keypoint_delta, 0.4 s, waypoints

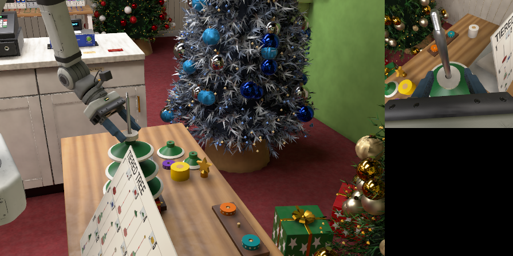R -174 463 988, 69 64 -33, -44 1 -90, 60. Camera 1429, 0 41 91, 100 0 0

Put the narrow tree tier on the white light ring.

R462477526499500499499500499
